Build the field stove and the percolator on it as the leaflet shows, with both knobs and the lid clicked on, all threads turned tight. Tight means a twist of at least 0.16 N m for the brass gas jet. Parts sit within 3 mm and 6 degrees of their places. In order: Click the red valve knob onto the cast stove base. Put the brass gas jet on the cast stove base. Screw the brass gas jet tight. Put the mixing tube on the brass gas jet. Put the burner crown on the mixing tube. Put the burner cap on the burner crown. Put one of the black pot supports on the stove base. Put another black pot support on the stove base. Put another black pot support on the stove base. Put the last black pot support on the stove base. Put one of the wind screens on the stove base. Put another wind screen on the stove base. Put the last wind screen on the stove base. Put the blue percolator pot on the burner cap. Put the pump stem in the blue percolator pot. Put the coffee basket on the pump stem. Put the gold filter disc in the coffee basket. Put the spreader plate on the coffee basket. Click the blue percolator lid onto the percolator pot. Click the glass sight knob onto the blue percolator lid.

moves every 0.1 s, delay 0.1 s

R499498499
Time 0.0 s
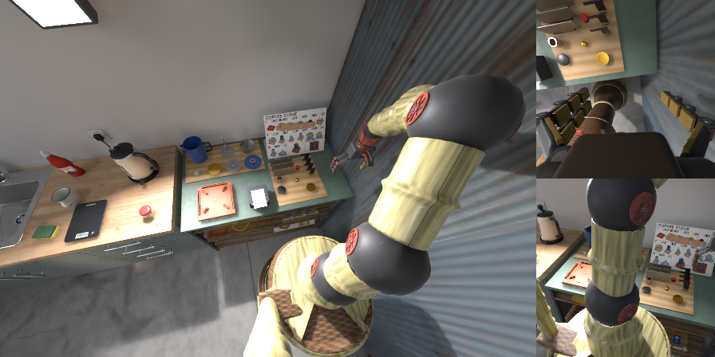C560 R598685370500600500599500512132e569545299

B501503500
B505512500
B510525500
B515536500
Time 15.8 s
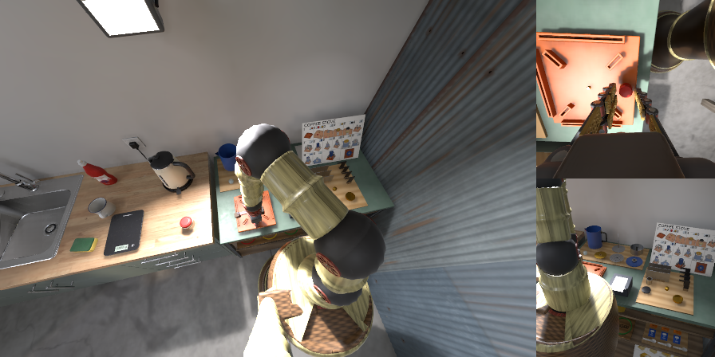C560 R488743322500600500530500404037e503572307

hold
hold
hold
hold
hold
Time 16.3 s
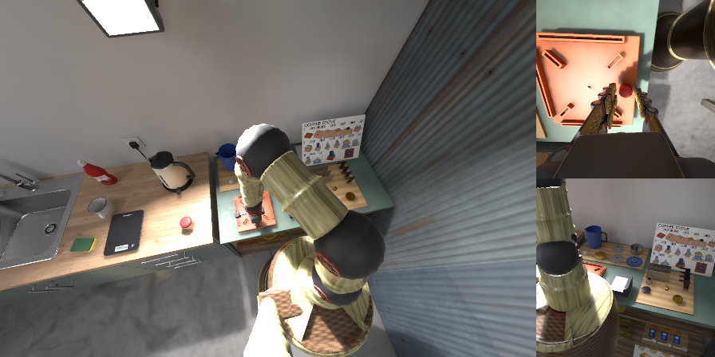C560 R488743322500600500530500404036e503572307

hold
hold
hold
hold
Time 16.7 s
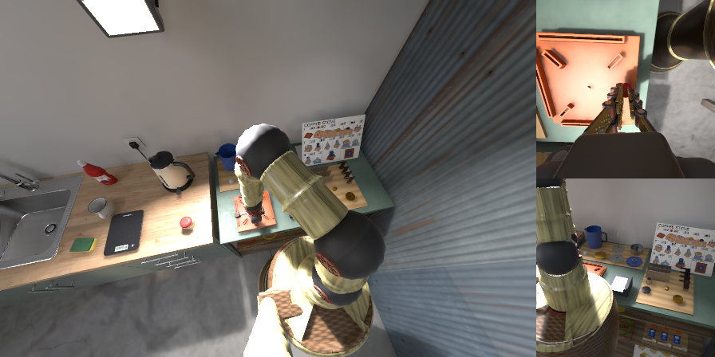C560 R488743322500600500530500404006e503572306

R501499499
R501504499
R501509499
R501512499
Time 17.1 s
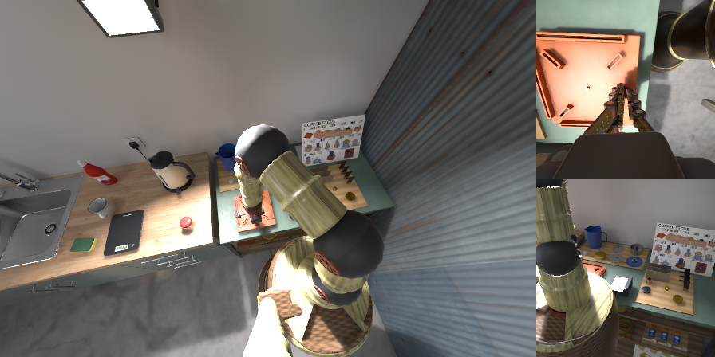C560 R488745322500600500530500404005e502573307

R501513499
R501514499
R501513499
R501508499
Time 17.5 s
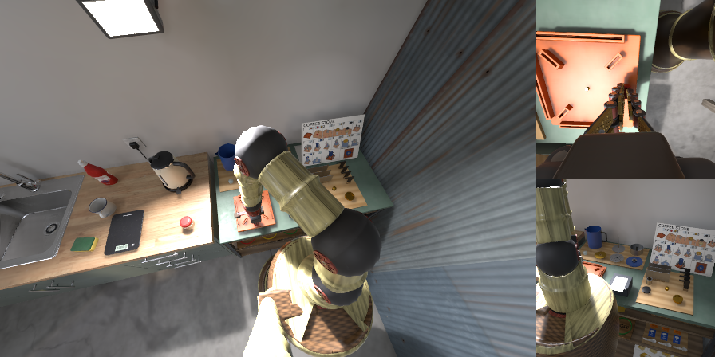C560 R487746324500600500530500404005e500575309

R501503499
R501497499
R501493499500500501533
R501492498
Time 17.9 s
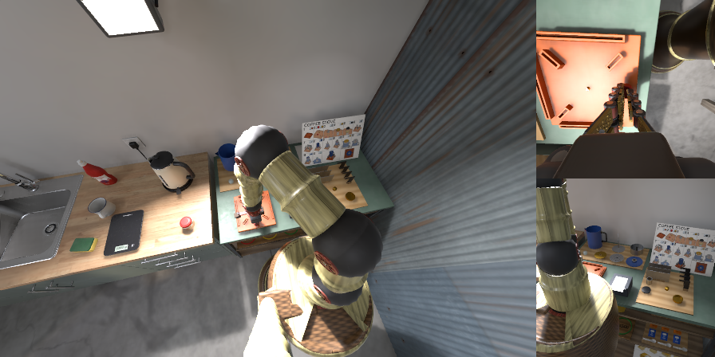C560 R488744322500600499530499405005e503573307

hold
hold
hold
hold
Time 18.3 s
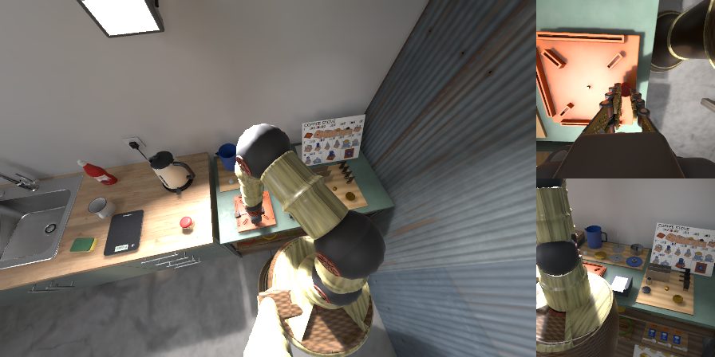C560 R488743322500600500530500404021e503572307

hold
hold
R502499499
R502503499
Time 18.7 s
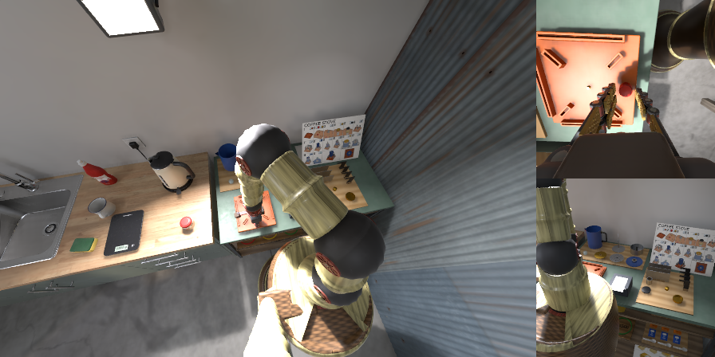C560 R488743322500600500530500404039e503573307

R501508499
R501510499
R501508500
R501504499
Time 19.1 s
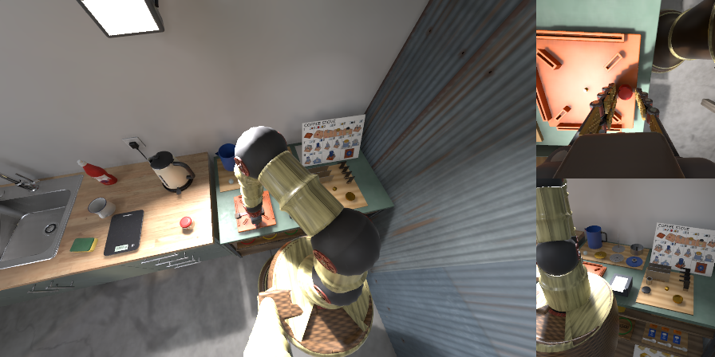C560 R488747322500600499530499405039e501575308

hold
R501498499501500500500
R501498499501500500461
R501499499500500500500
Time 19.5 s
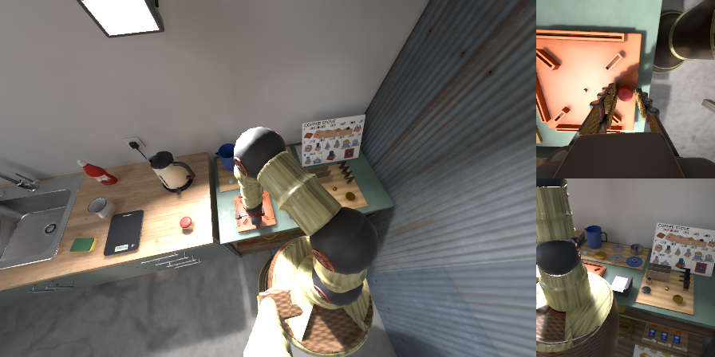C560 R488748322500600500530500405039e501577309

hold
hold
hold
hold
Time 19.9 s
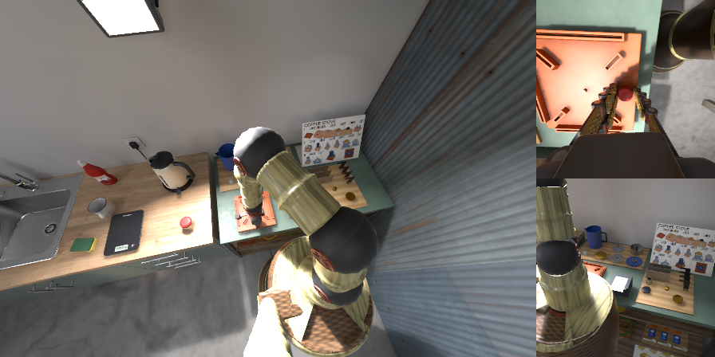C560 R488748322500600500530500405032e501577309

hold
hold
hold
hold
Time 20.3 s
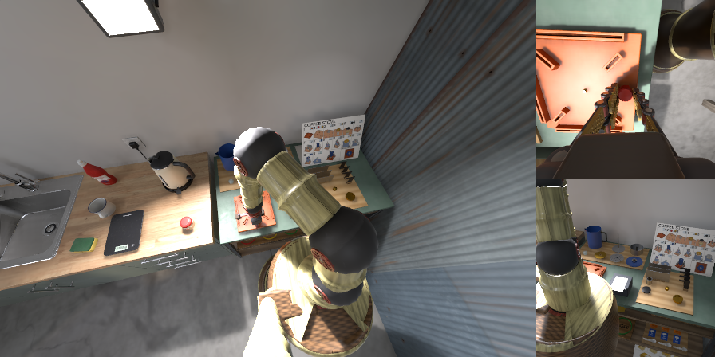C560 R488748322500600500530500404028e501577309

hold
R501496499
R501494500
hold
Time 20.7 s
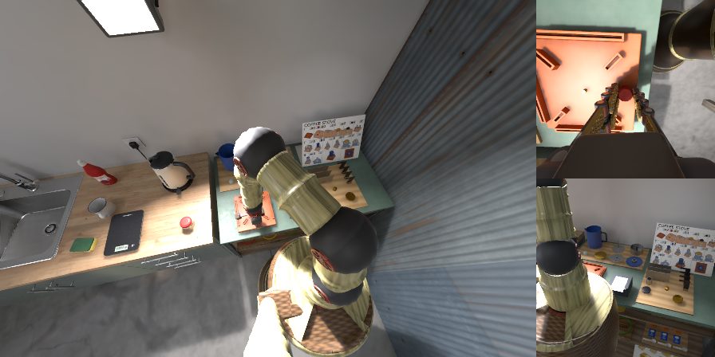C560 R488748322500600500530500405028e501577309

hold
R501494499500500500512
hold
hold
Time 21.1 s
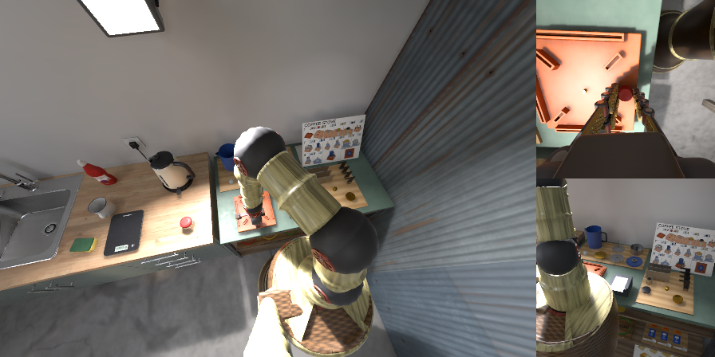C560 R489748322500600500530500404028e501576308

hold
R501496499
hold
R501495500
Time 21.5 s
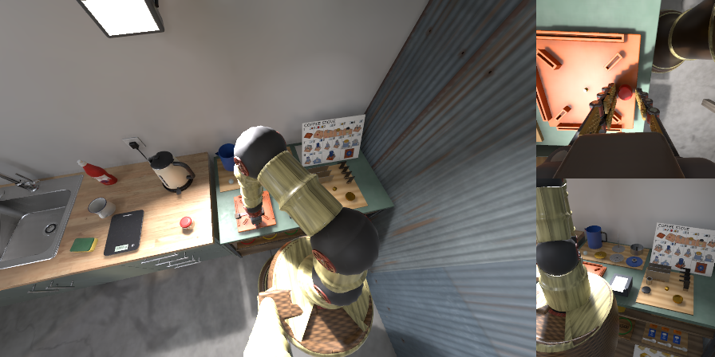C560 R488747322500600500530500404040e501576309

R501486500
R505478501500499500500
R512474504500496500500
R524478509500493500500
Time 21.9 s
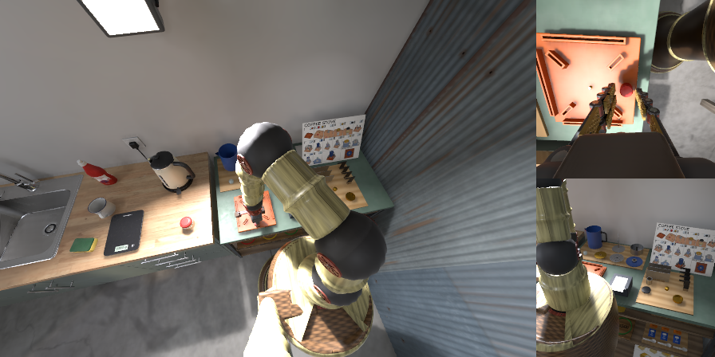C560 R490741323500600500531500405040e504571306

R536484516500490500500
R545491520500487500500
R549495522500485499500
R550498522500484499500
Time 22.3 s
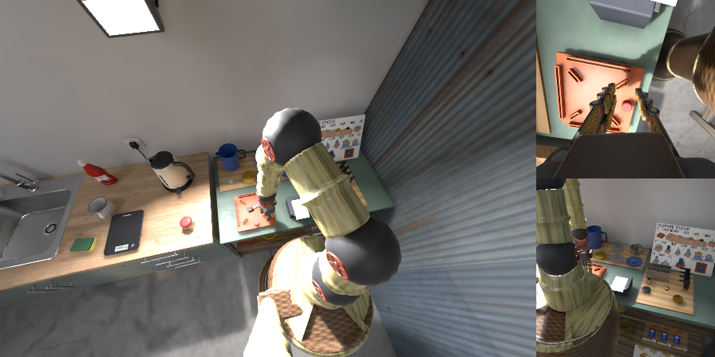C560 R504735330499600500546500411040e516565309

R550498522500484499500
R551498522500484499500
R551498522501484499500
R551499522501485499500
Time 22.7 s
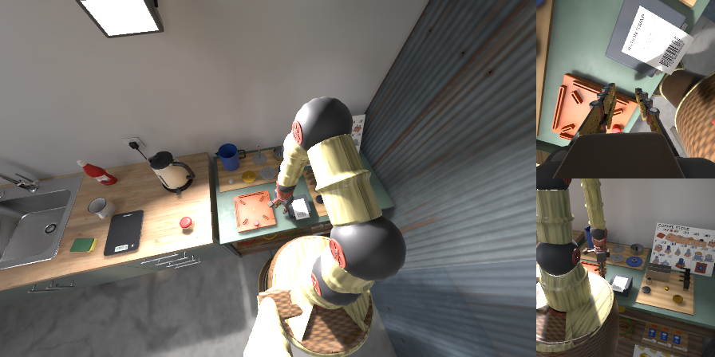C560 R527735341499600499568500427040e535565317

R551498523501485499500
R552498523500484499500
R552499522500484499500
R551499522501484499500
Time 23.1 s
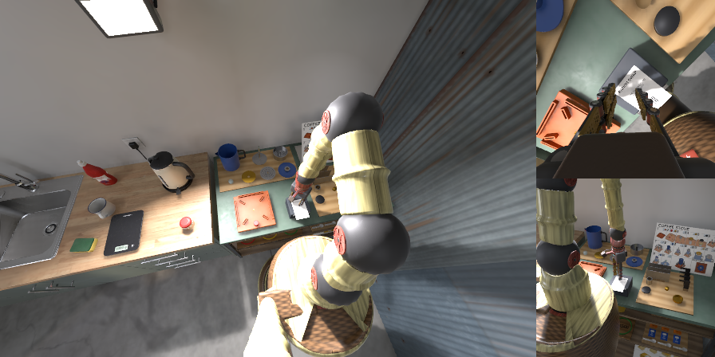C560 R546734350499600499581501442040e546565321

R551498522501484498500
R551498522500484498500
R550498522500485499500
R550498523500485499500
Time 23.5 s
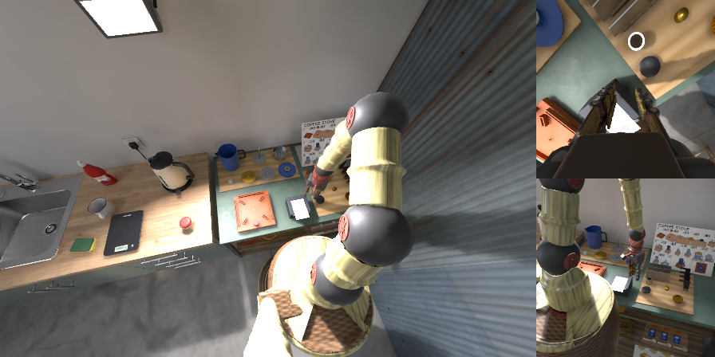C560 R566734360499600499593501462040e560567323

R551498523501484499500
R550499522501484498500
R550500521500484498500
R547502521500485499500
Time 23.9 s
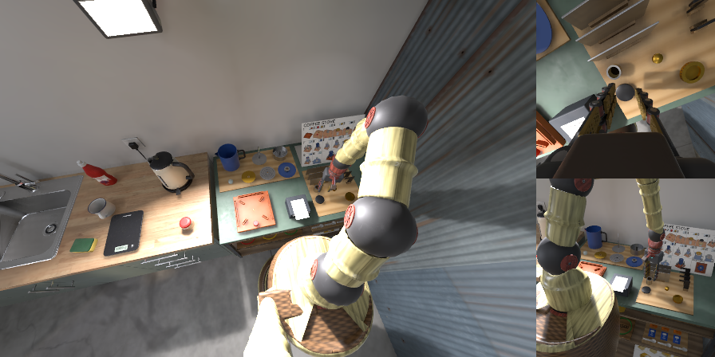C560 R587734370499600500599501485040e572571326

R544506521501486499500
R537513516501488499500
R528519512500491499500
R517521507500494499500
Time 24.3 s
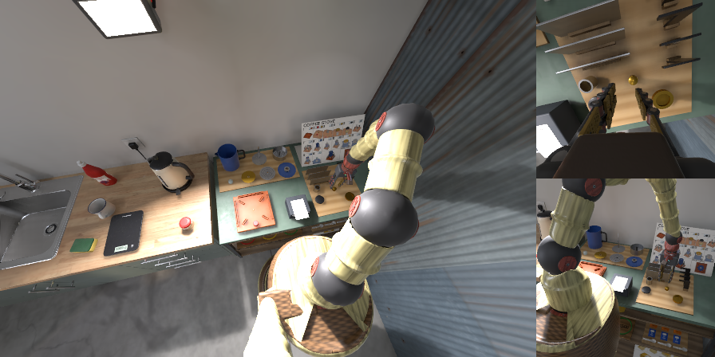C560 R605738378499600500600501504040e583578329

R508520503
R502513500
R499505499501500499500
hold
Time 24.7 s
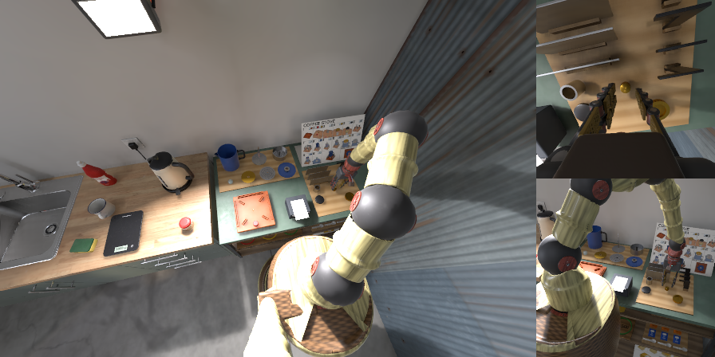C560 R608746380499600499600501508040e587586333

hold
hold
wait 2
R498498498
hold
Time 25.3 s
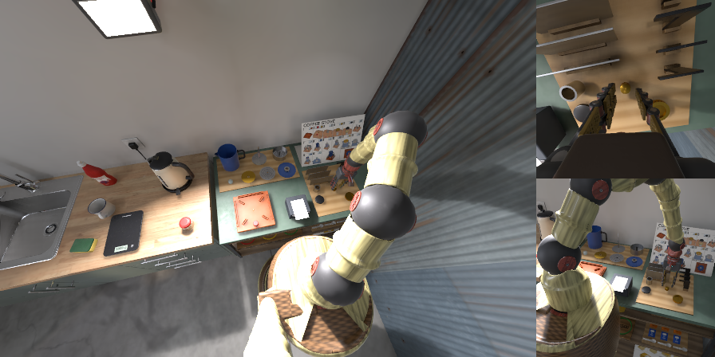C560 R608746380500600500600500508040e587586333

hold
hold
R499505499
R500511499
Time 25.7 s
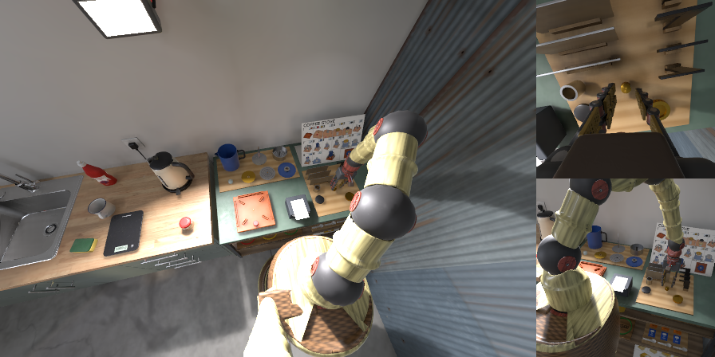C560 R608746380500600500600500508040e587586333

R500514498
R500513499
R499511498
R499507499
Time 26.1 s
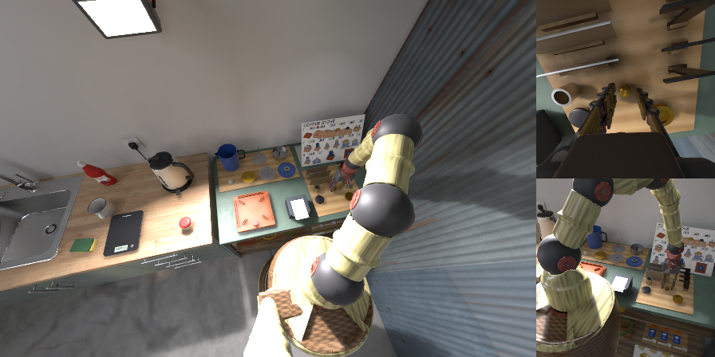C560 R608752380500600500600500508040e588591335

R499503499
hold
hold
R499498499500500500460
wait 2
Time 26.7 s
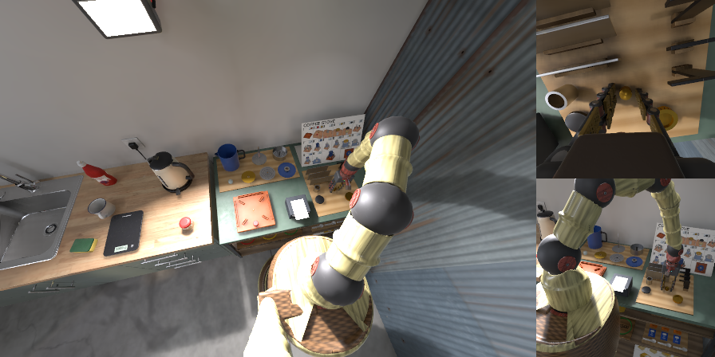C560 R608755380500600500600500508040e588593336

hold
hold
hold
hold
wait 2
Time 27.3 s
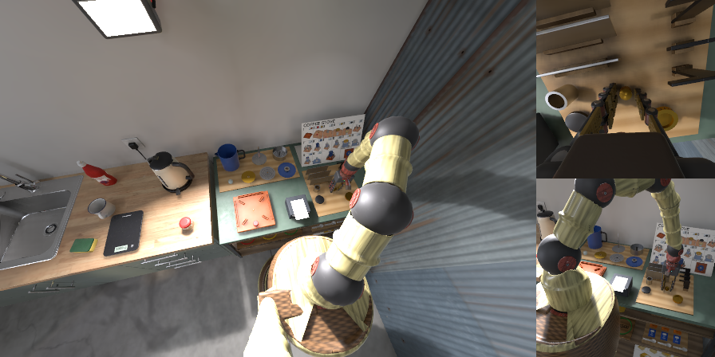C560 R608755380500600500600500508028e588593336

hold
hold
hold
hold
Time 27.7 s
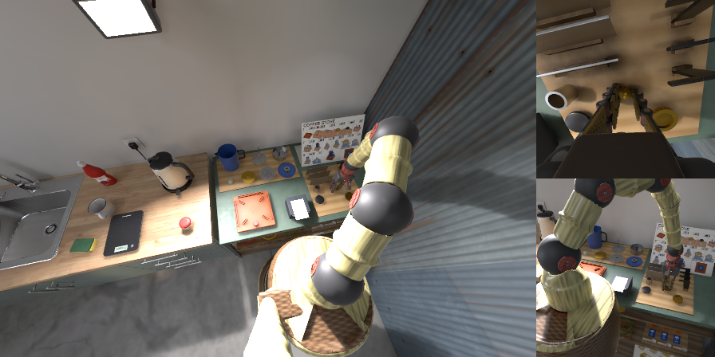C560 R608755380500600500600500508024e588593336

hold
R499489499
R499478499
R498467499500499499500
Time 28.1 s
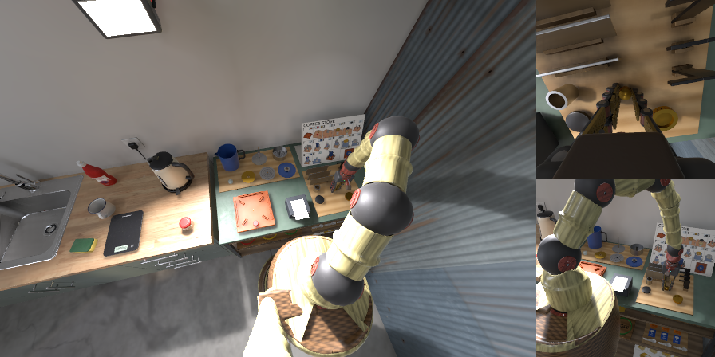C560 R608754380500600500600500508023e588592335

R493462497500498500500
R483463495500495500500
R472470491499491500500
R459480488499487500500
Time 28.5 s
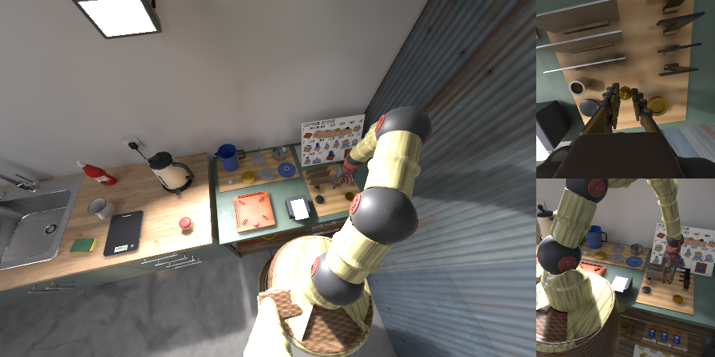C560 R605739379500600501599500512023e583580330

R450488486500485500500
R446494484500484501500
R446497483500483501500
R446498483499483501500
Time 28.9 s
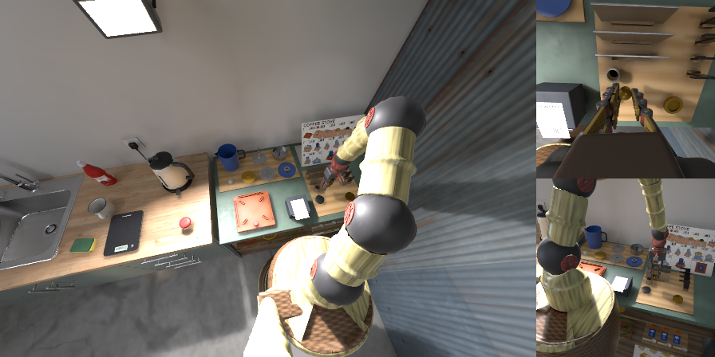C560 R586734373501600500595499533023e572572327

R446498484500483501500
R445499484500483501500
R445499484500483501500
R445499484500483501500
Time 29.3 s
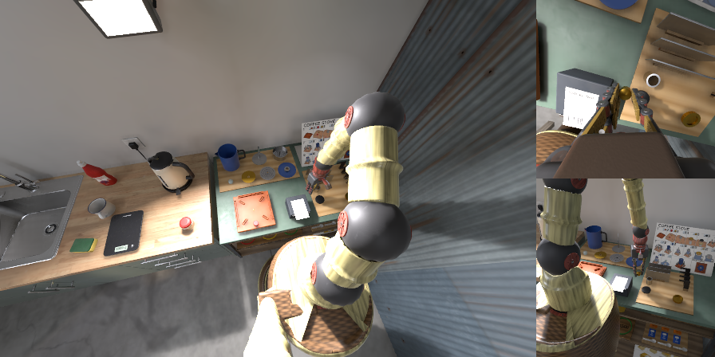C560 R563733366501600500583499556023e558569325

R446499483499483501500
R446499484500483501500
R446499484500483501500
R446499483499483501500
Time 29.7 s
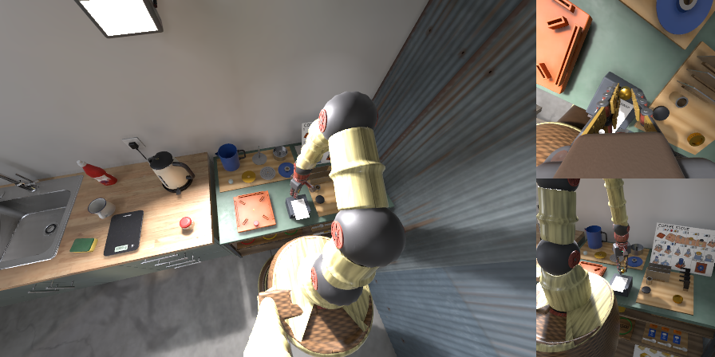C560 R540733360502600500566499575023e543567323

R446499484499483502500
R446499484500482502500
R446499484500483502500
R447499483499483501500
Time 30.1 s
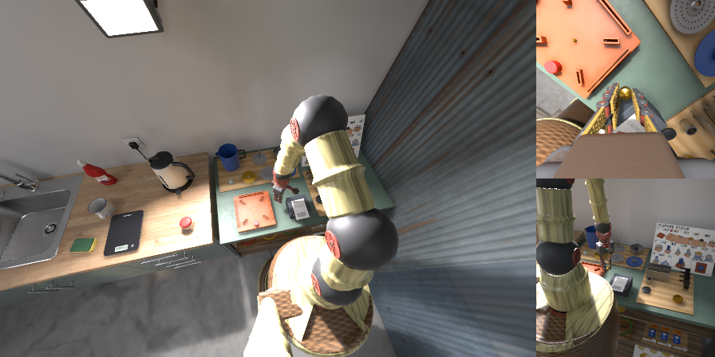C560 R517734353501600500545499589023e528566319

R447499484499483501500
R450503485500484501500
R455507486500486502500
R465514489499489502500
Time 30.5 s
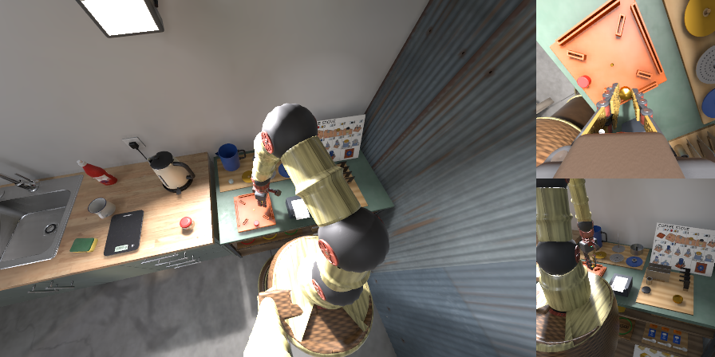C560 R495734346502600500522499598023e514568314

R476518493499492501500
R488520496500495501500
R495518498
R499510499
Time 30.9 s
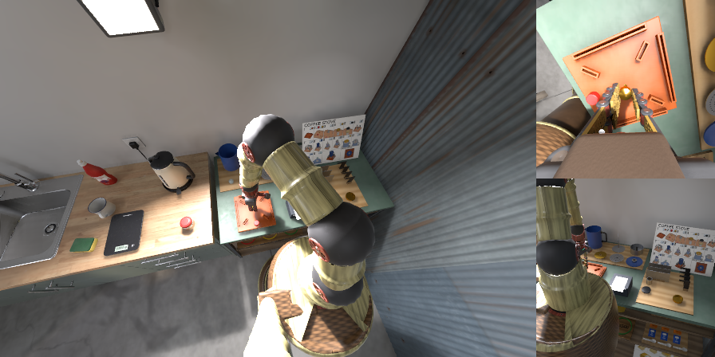C560 R484742343501600500509500600023e505574315

R501502499
hold
hold
hold
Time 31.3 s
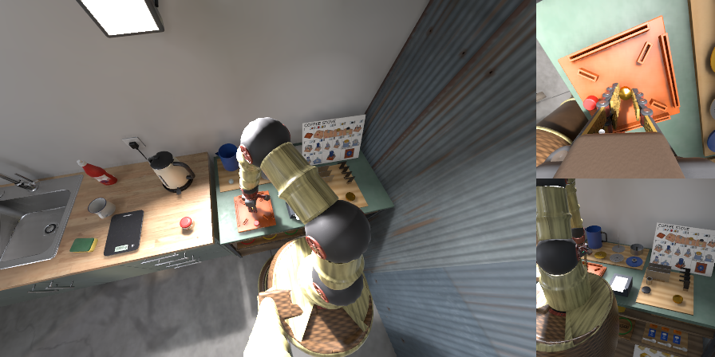C560 R483745342500600500509500600023e504577316

hold
hold
R503498499
R503498499
hold
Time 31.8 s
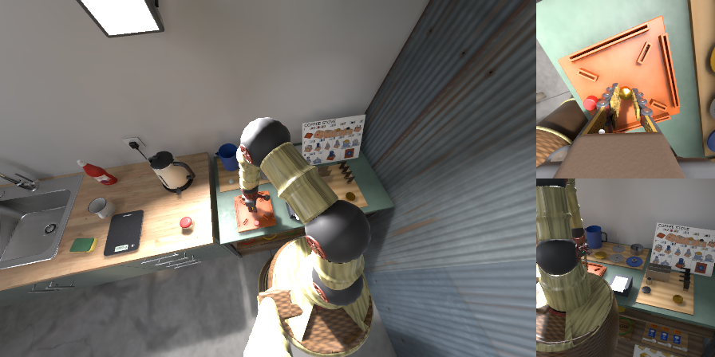C560 R484745342500600500509500600023e504577316

hold
R501502499
R501505499
R502506499
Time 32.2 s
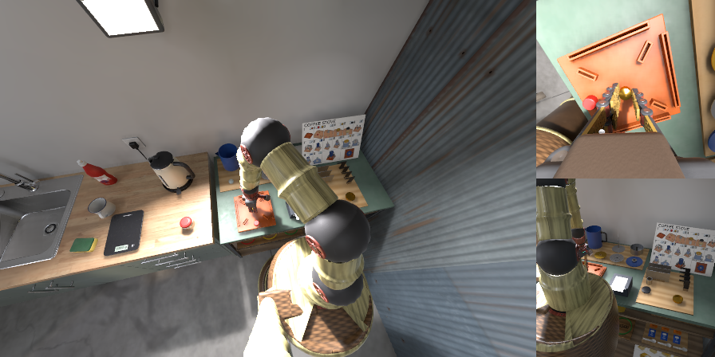C560 R484746342501600500509500600023e504577316

R501504500
R501502500
hold
hold
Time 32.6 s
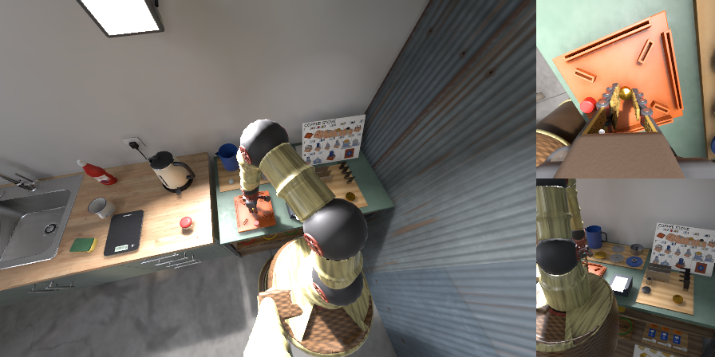C560 R484748343500600500509500600023e503580317

R501499499
R501500499500504500500
R501501499500523500500
R501501499500543500500
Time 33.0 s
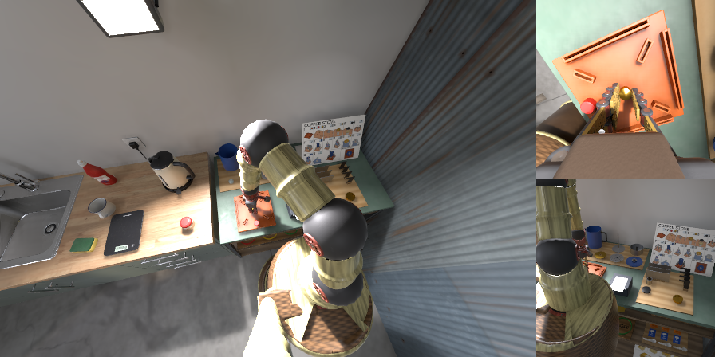C560 R484748343500600500515500599023e503580318

R501501499500553500500
R501501499500555501500
R501501500500555501500
R501501500500555500500
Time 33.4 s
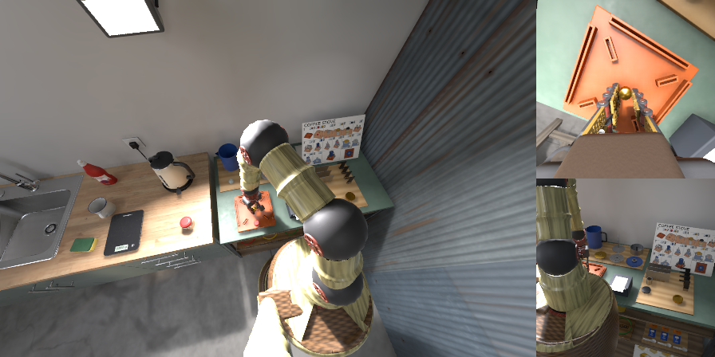C560 R484748343500600500580500560023e503580318

R501501500500555500500
R501501500500555500500
R502501500500556500500
R502500500501556500500
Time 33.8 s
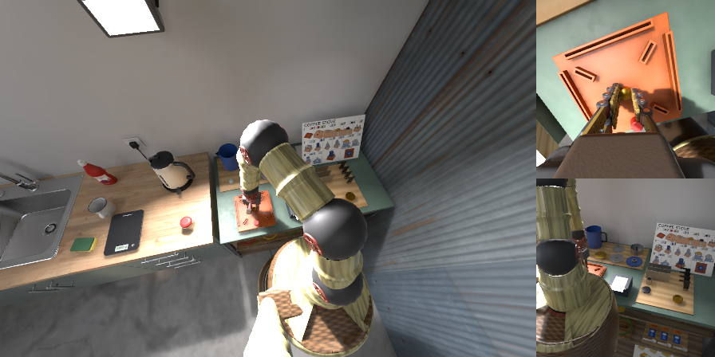C560 R483748343500600499599499484023e503580318

R502500500501555500500
R502500500501555500500
R503500500501556500500
R503500500501555500500
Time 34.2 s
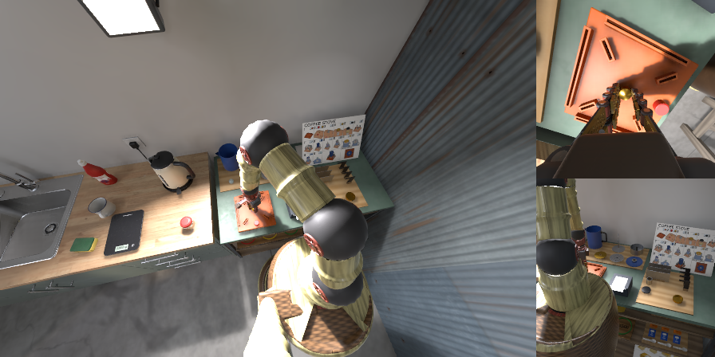C560 R484748343500600500555499417023e503580318

R503500500501555500500
R503500500501555500500
R503500500501556500500
R503500500501552500500
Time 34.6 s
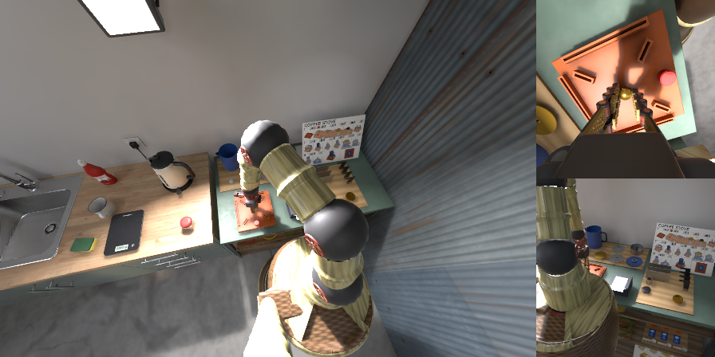C560 R484748343500600499478499403023e504580318

R503500499500533500500
hold
R503500499501502499500
Re495501506
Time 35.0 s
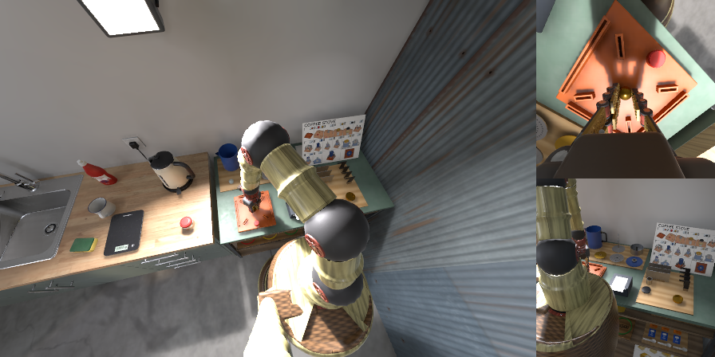C560 R483748343500600499442499419023e504580317

hold
hold
R504500499501500499510
hold
hold
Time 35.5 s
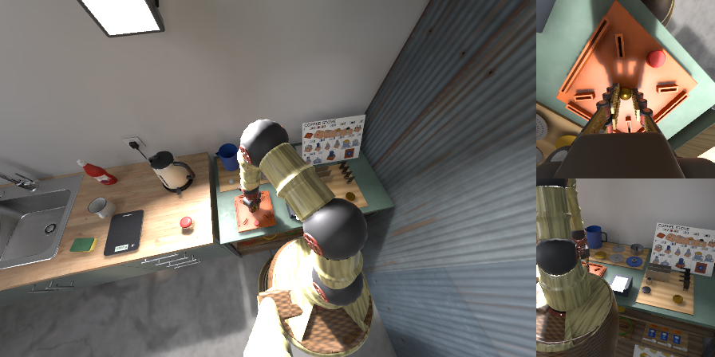C560 R484748343500600500442499419023e503580318

hold
hold
R500498499500500500500
R500498499500497500500
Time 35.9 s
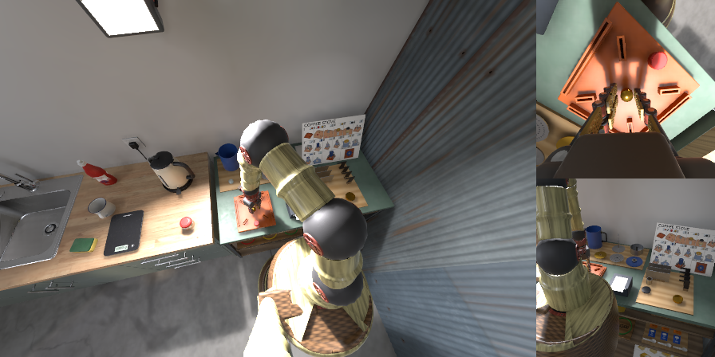C560 R484749342500600500442500419034e503580318

R500499499500478500500
R501499499500457500500
R501498499500447500500
R502498499500445500500
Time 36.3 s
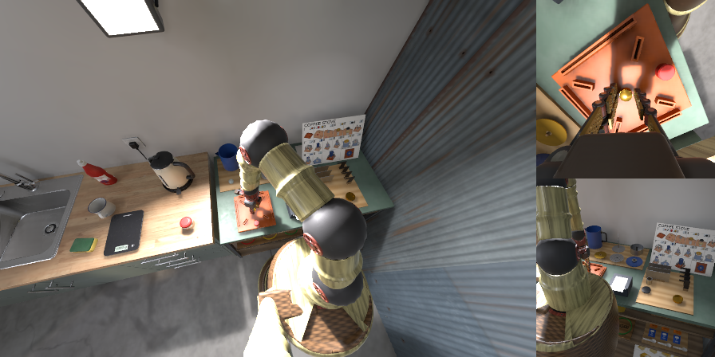C560 R484749343500600500481500402033e503580318

R502498499500446500500
R501498499500446501500
R501499499500445501500
R501499500500445500500
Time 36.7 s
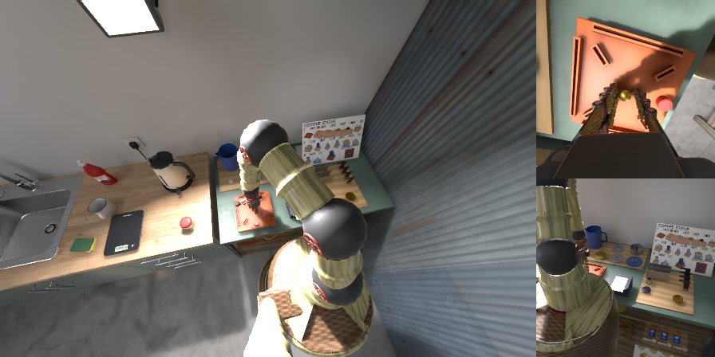C560 R484749342500600500558500419033e503580318

R501498500500446500500
R501498499500446500500
R501498499500446500500
R501498499500445500500
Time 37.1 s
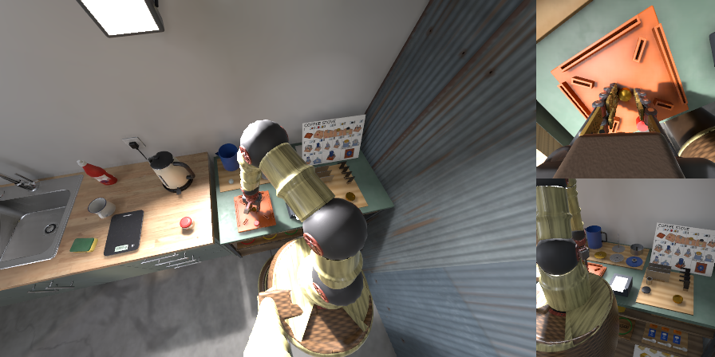C560 R484749342500600500599500487033e503580318

R501498499500445500500
R501499499500446500500
R501499499500446500500
R501499499500445500500
